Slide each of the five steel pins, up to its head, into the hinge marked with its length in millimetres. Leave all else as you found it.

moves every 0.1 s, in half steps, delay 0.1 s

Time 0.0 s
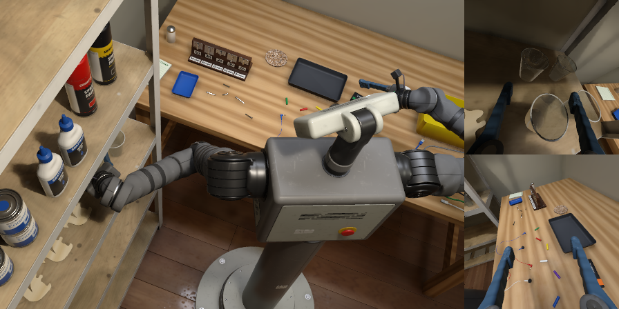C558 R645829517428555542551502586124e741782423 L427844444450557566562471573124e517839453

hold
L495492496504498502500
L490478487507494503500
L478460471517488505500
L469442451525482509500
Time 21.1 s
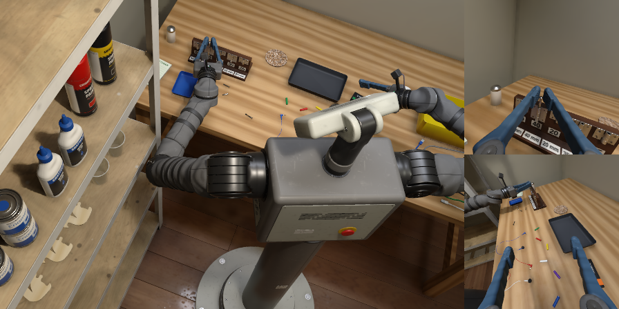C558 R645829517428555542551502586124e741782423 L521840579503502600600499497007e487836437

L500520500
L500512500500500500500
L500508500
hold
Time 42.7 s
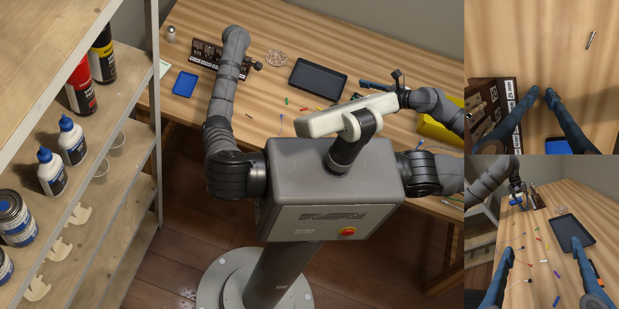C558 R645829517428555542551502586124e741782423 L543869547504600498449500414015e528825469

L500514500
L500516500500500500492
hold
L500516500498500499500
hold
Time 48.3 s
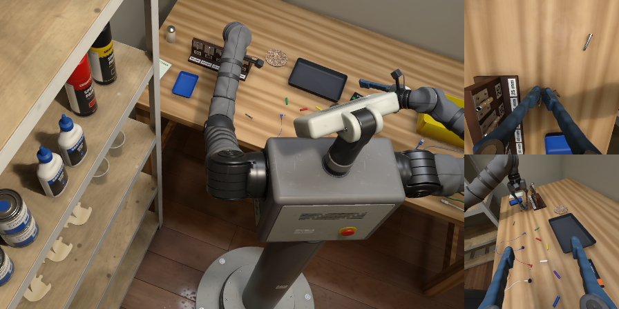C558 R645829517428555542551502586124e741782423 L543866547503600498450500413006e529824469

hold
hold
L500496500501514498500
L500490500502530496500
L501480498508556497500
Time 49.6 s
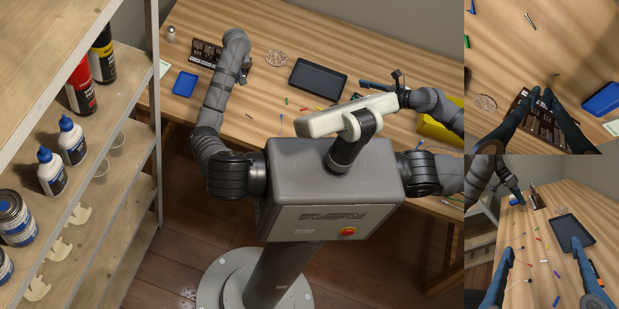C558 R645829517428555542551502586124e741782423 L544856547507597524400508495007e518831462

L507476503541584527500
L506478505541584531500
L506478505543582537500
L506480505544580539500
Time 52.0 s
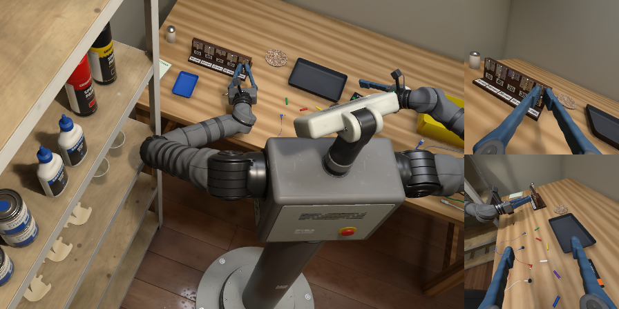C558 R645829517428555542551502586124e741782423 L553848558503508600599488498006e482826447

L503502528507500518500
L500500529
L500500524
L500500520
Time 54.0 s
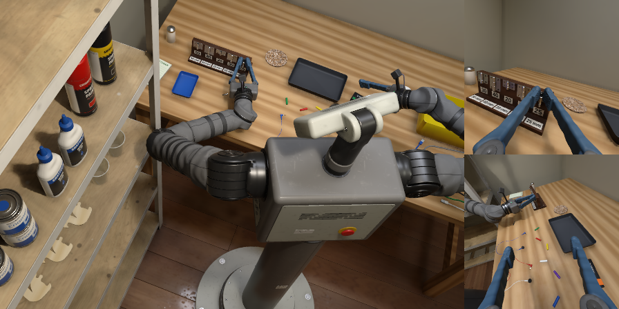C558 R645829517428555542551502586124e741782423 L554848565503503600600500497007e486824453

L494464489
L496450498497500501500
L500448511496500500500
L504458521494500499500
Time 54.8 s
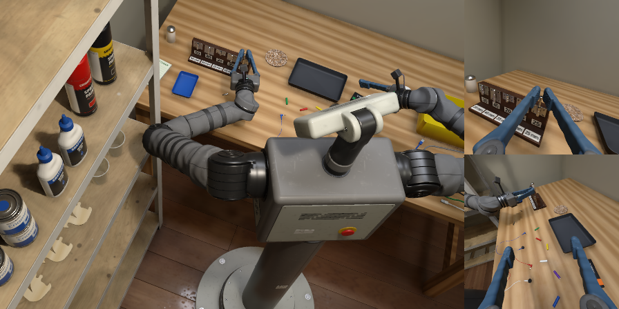C558 R645829517428555542551502586124e741782423 L553838566503506600600500497007e484820455

hold
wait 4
L499502502
L499504502
L499506502
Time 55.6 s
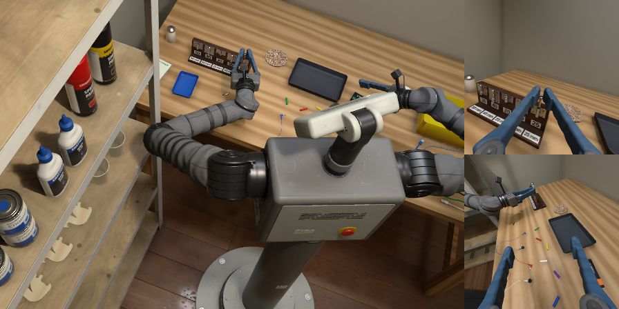C558 R645829517428555542551502586124e741782423 L554839567503507600600499497007e484820455

L499506502
L499506502
L500506500
L500508500
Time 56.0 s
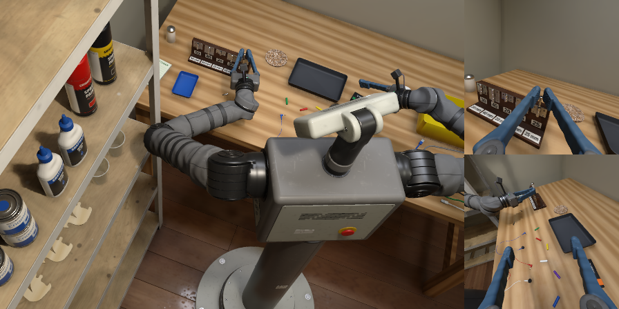C558 R645829517428555542551502586124e741782423 L553840567503506600600499497007e484820455

L500508500
L500508500
L501508498
L501508498
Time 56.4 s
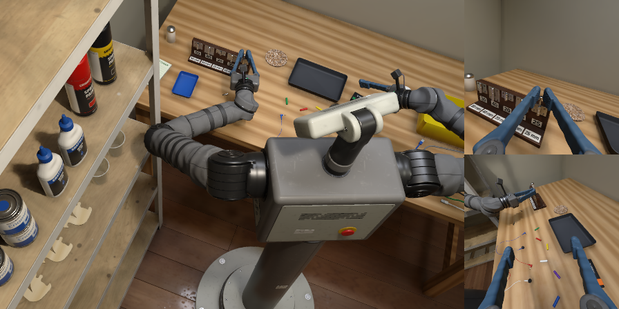C558 R645829517428555542551502586124e741782423 L553841568503506600600499497007e485821455

hold
hold
hold
hold
hold
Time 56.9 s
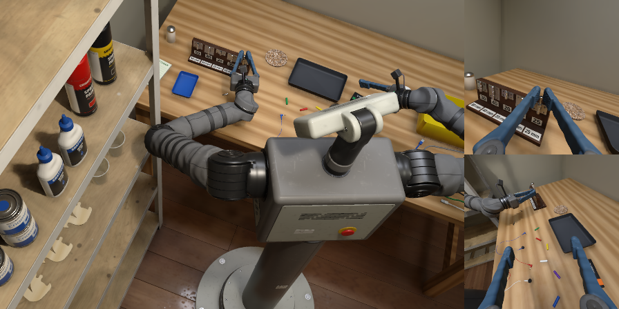C558 R645829517428555542551502586124e741782423 L553842567503507600600499497007e485821455

hold
L500502500
L500506500
L500508500
L500510500500500500508
L500508500
L500506500
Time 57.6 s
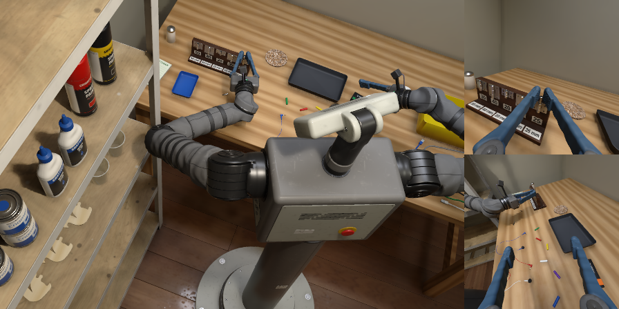C558 R645829517428555542551502586124e741782423 L553843567503506600600499497007e485822455

L500504500
hold
hold
hold
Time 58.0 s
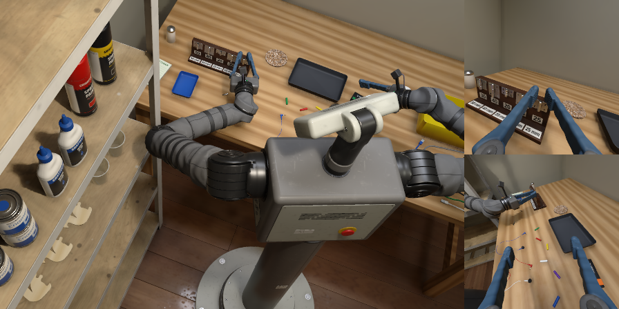C558 R645829517428555542551502586124e741782423 L553844567503507600600499497015e485822454

L500498496
L500498491
L499496482
L499494473499500497500e484496491
L497492468491498481500
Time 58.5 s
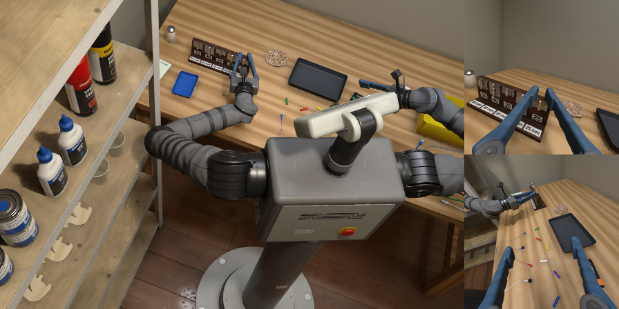C558 R645829517428555542551502586124e741782423 L553843566503507600600499497015e485822454

L497494463483494460500
L496496461474490436500
L496500459470486419500
L495500456467484411500
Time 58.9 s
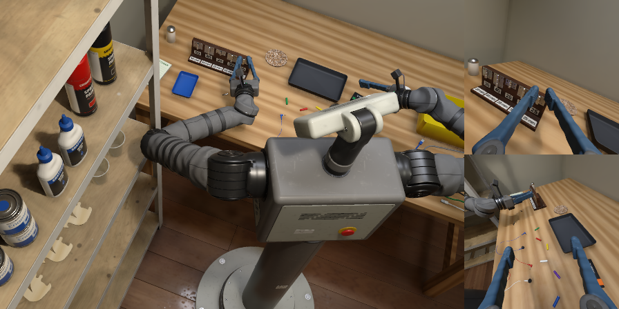C558 R645829517428555542551502586124e741782423 L553843560502514599598481500015e482823450

L495502456466482408500
L494502456465478408500e492522464
L495504458464476409500
L496506459462474409500
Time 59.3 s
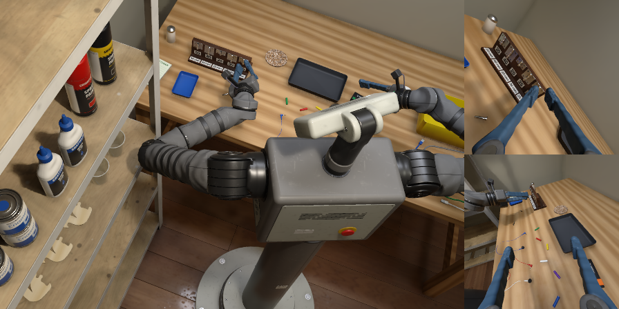C558 R645829517428555542551502586124e741782423 L552843553504531595575436518015e481827444

L496508459460470412500
L498508460459468414500
L500508461459464416500
L499510462455460419500
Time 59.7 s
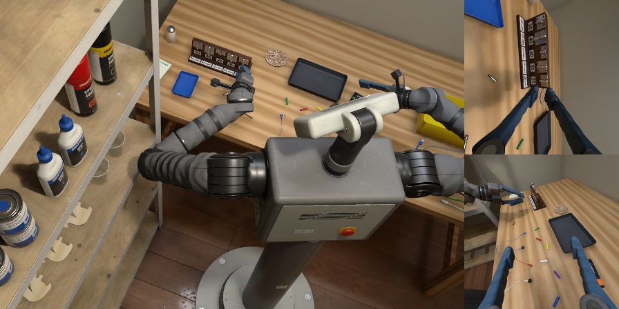C558 R645829517428555542551502586124e741782423 L551844546510548587530415543015e481831438

L502512461454458421500
L501514463451454423500
L503514464449452427500
L503514464449448433500
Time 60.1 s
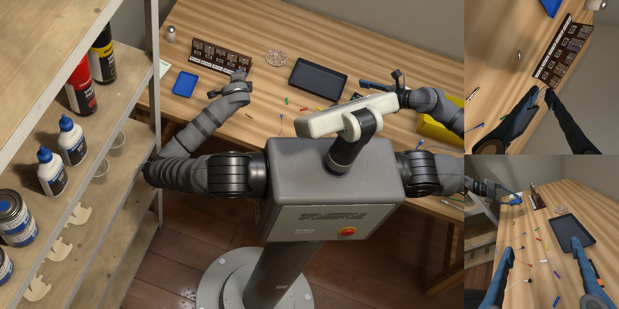C558 R645829517428555542551502586124e741782423 L551846540517563576479427565015e486836435

L505516465447446437500e540516513
L507518466445444441500
L506520468446440445500
L508520468445438451500
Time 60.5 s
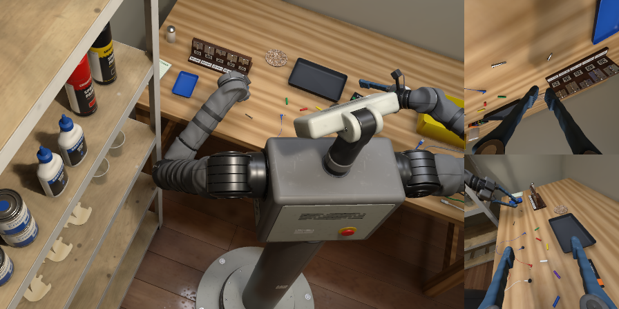C558 R645829517428555542551502586124e741782423 L552848534523576561436464568015e492840436

L510522467444436458500
L509522469445434462500
L511524470445432467500
L511526470445430471500
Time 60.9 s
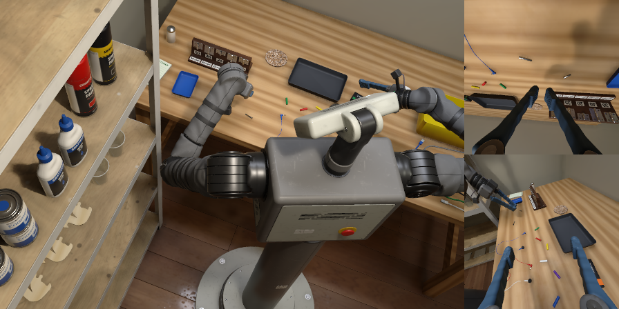C558 R645829517428555542551502586124e741782423 L553852529526586544411503545015e498840440

L513526471446430478500
L513528471446428483500e509480539
L515528472448426490500e505474542
L517530472450424495500e500470544
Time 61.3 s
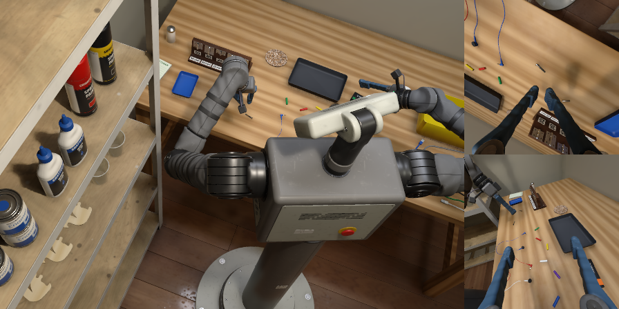C558 R645829517428555542551502586124e741782423 L555856524525593527403525503015e501838446

L516528474453424501500e497462547
L516530474456422506500
L515528476459422513500e480440559
L513526480469430517500e482440555
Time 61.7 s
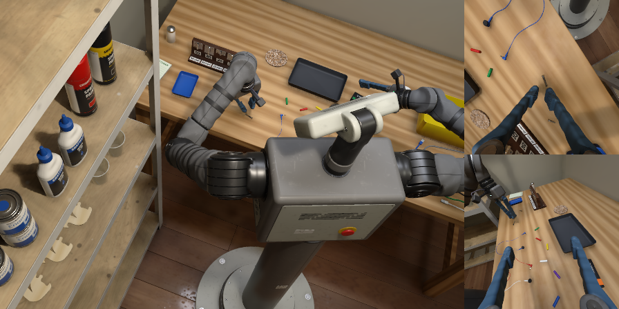C558 R645829517428555542551502586124e741782423 L558861519518598510413520455015e500833453

L507520485478440519500e482442549
L505516489486456516500e489454539
L502510495492470514500e491462529
Le495476517
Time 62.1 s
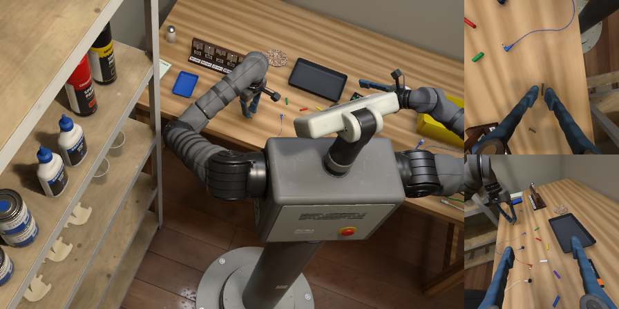C558 R645829517428555542551502586124e741782423 L560865516506600499433503425015e498823462

hold
hold
hold
L500500500
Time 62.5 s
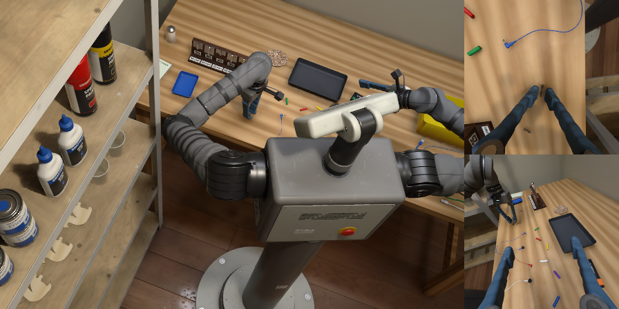C558 R645829517428555542551502586124e741782423 L560866516503600497439500421015e497820464

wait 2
L507504494
L514510489
L520514485
L521514483
L517514486
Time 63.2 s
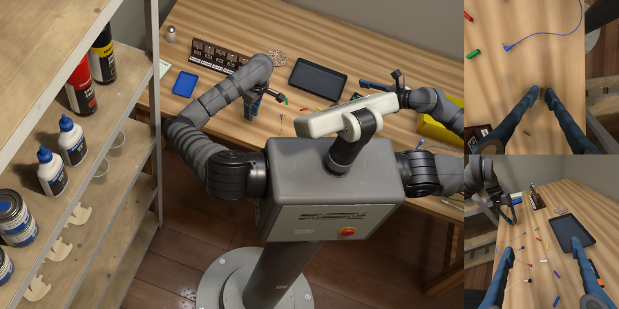C558 R645829517428555542551502586124e741782423 L562867515503600498439500421015e498821464

L513516490500498500500
L507514494
L503514497
L501512498
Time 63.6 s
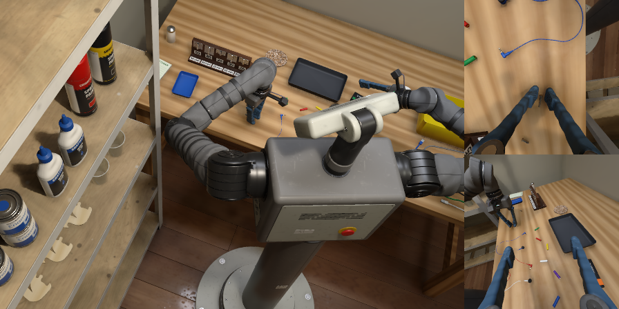C558 R645829517428555542551502586124e741782423 L564869513503600498439500421015e499823463

L501516498
L501516498500500500493
hold
hold
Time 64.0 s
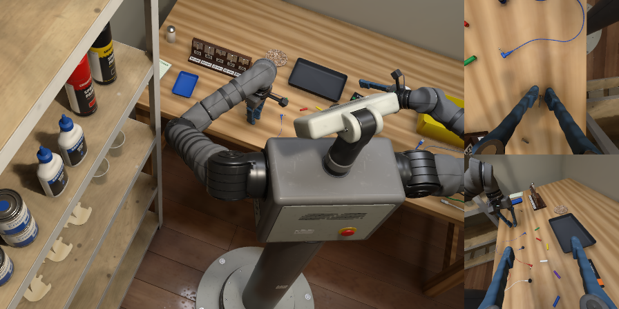C558 R645829517428555542551502586124e741782423 L564869513502600498439500421015e499823463

hold
hold
hold
hold
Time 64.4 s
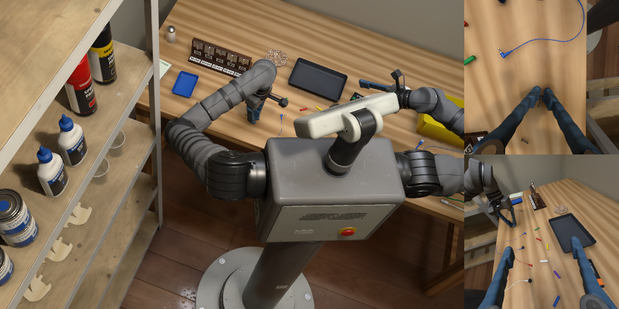C558 R645829517428555542551502586124e741782423 L564869513502600499439500420006e499823463

hold
L502506501
L502500501
L502494501
L502486501
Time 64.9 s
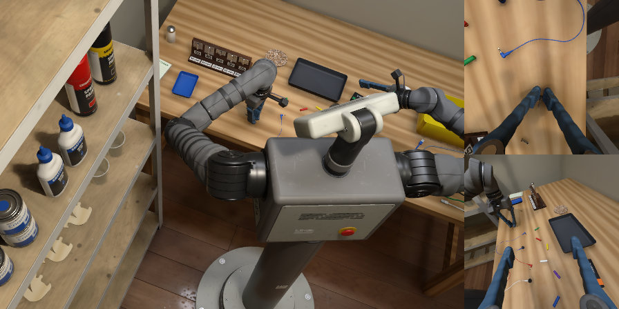C558 R645829517428555542551502586124e741782423 L564869513502600498439500420006e499823463

L500480500
L500478500
L500484500
hold
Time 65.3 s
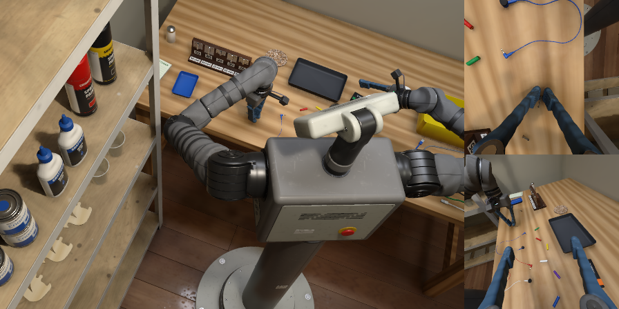C558 R645829517428555542551502586124e741782423 L564867513503600498439500421006e498821464

hold
hold
hold
L500496500496514498500
L499492502494530495500
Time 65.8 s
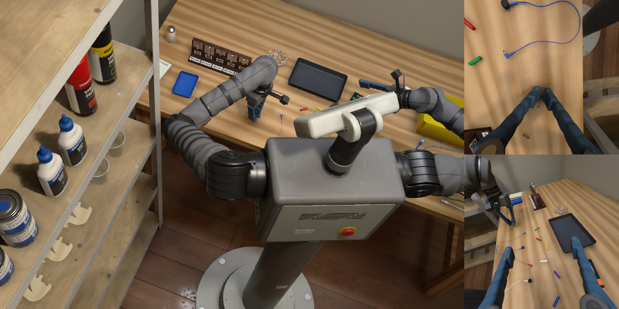C558 R645829517428555542551502586124e741782423 L564866513503600498439500421006e498820465

L498486505496554489500
L493480510501572487500
L488476517507586484500e499516487
L486474522514590484500e502522481
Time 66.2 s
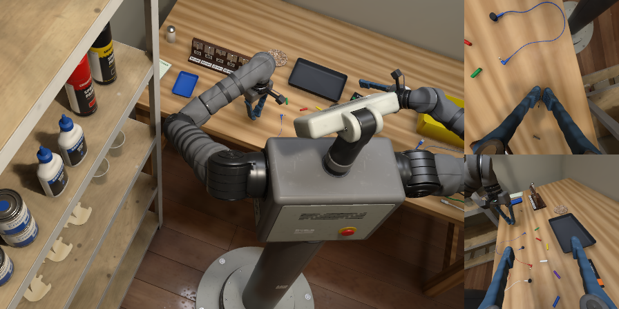C558 R645829517428555542551502586124e741782423 L564864514506600495421502438006e498820465

L482474527517590486500e503528477
L480474530524590486500
L476476535527588488500
L473476536530586491500e510532474
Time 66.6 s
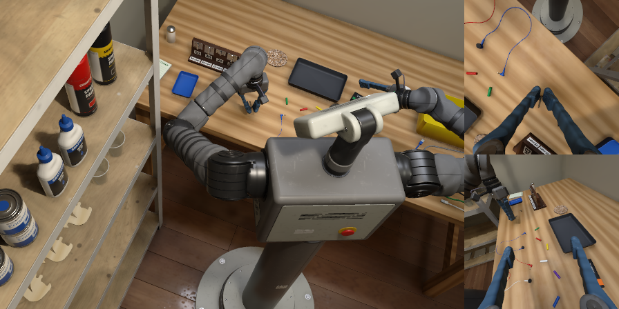C558 R645829517428555542551502586124e741782423 L561859518514599499402513486006e498824462

L470478539535584496500
L469480541537582497500
L466482542539580500500
L463482543542578503500e518536469
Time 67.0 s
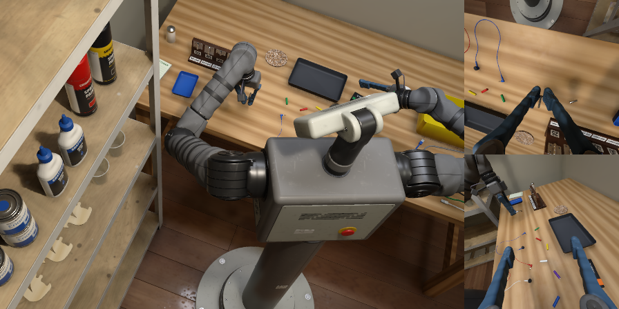C558 R645829517428555542551502586124e741782423 L557856524520598509408516536006e500829457

L463484543543576506500e520536470
L463486545546572510500e518532469
L461488544546570514500e511528470
L460488546549568518500e504524471
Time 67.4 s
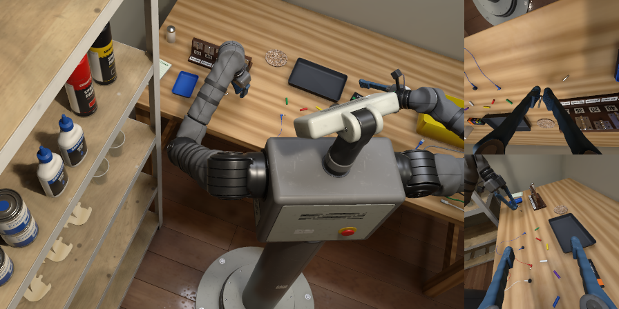C558 R645829517428555542551502586124e741782423 L551853531525594522433501574006e503834453

L458488545549566522500e496520470
L455490546550564525500e488516468
L453492547552562530500
L454494550553560533500
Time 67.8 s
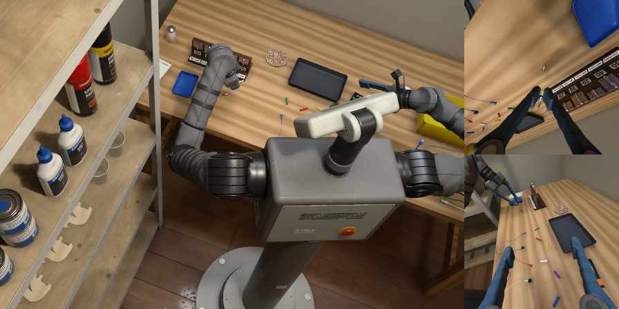C558 R645829517428555542551502586124e741782423 L544851539527589537466473590006e502837448

L451494551555558538500
L449494550556556540500
L449494552557554545500
L449496552557552549500e461504461
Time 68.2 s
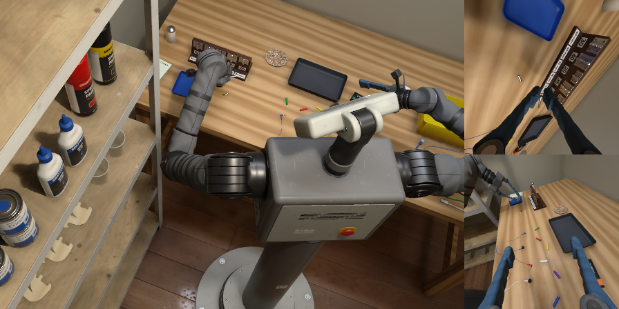C558 R645829517428555542551502586124e741782423 L536850547526580554504443582006e497839442

L448496553556548556500e462502461
L448498553556546560500e461500461
L446498553557542565500e460496462
L446500553558538567500
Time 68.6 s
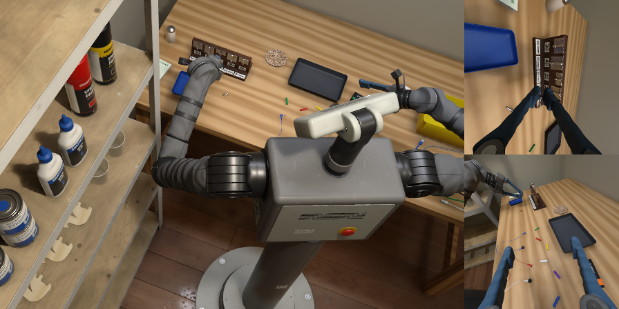C558 R645829517428555542551502586124e741782423 L527849556521568571544429555006e491838437

L449500552556534571500
L449500552557530574500
L451500551556524575500
L455502548555520577500
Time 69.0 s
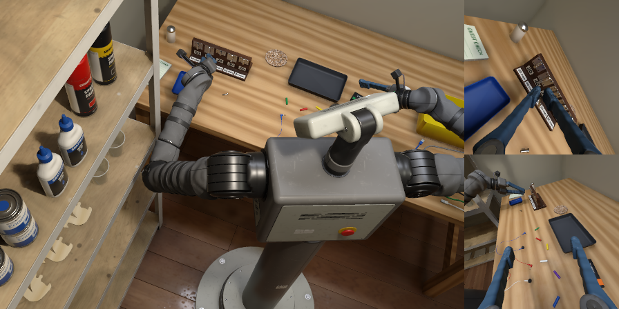C558 R645829517428555542551502586124e741782423 L519849565514550586579442521006e484837432

L461500544554514576500e521520483
L470500539553510574500e543534486
L483500529545506562500
L490500522535502549500
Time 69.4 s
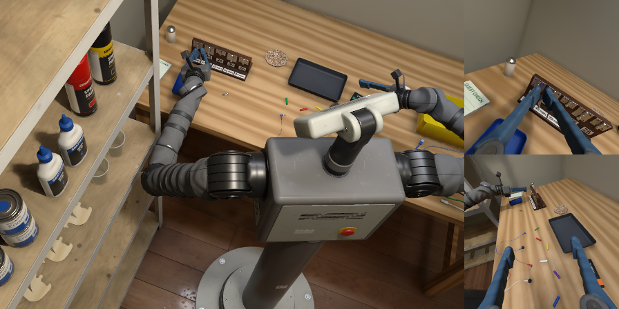C558 R645829517428555542551502586124e741782423 L511848572506526596598478500006e485839429

L497500521522500529500
L500502524
L501502527
L500500524
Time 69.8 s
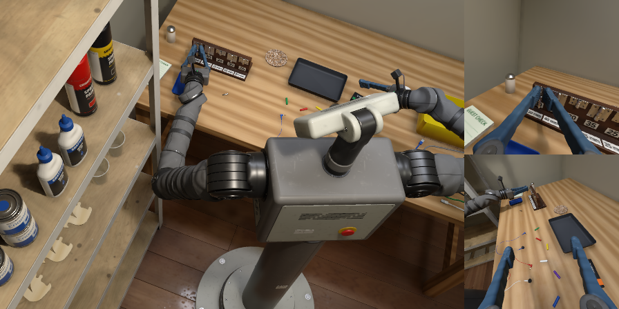C558 R645829517428555542551502586124e741782423 L510849576503512599600500497006e492843430

L502500521
L502498516
L501500513
L500500511
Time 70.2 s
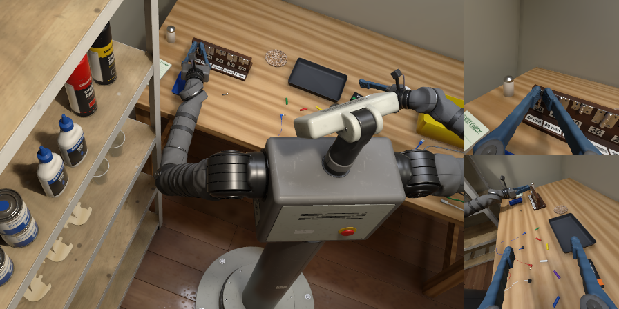C558 R645829517428555542551502586124e741782423 L510849580503511599600500497006e494842433

hold
L500500511
hold
hold
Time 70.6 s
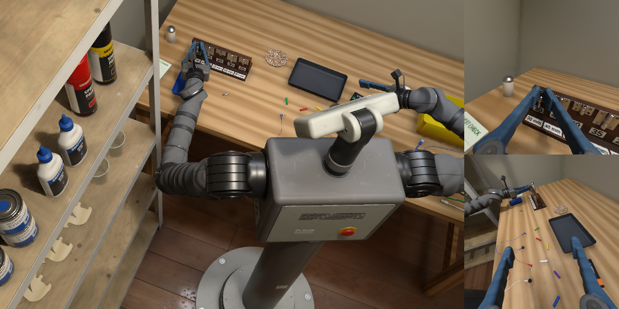C558 R645829517428555542551502586124e741782423 L510849581503511599600500497007e494842434

hold
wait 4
L500498500
L500498491
L498490486
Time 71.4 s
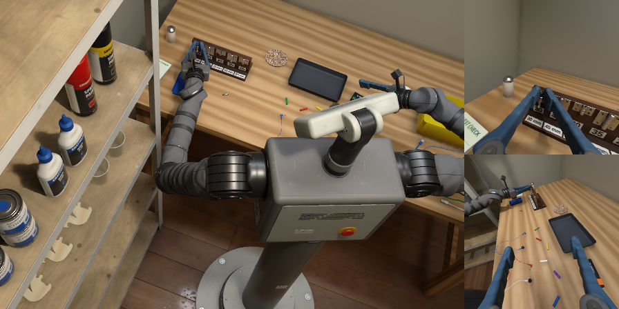C558 R645829517428555542551502586124e741782423 L510849581503511599600500497007e494842434

L495480482
L494460489503500499500
L495446496
L500442509503500497500
